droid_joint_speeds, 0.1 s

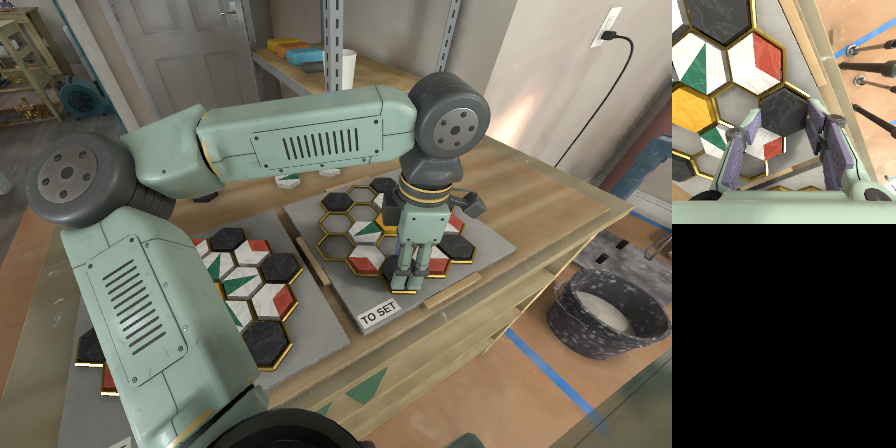R joints -19 111 64 126 58 97 4, 433 -261 61, 0 -1 -100, -89 46 0, 57. Torso joints 591. Base. Head -26 43. Camera 230 -36 418, 65 -32 -69, -44 -90 0

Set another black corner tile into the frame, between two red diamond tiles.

[0.00, -0.03, 0.06, 0.04, 0.06, -0.05, -0.01, 0.59, 0.000, 0.000, 0.000, 0.00, 0.00, 0.00]
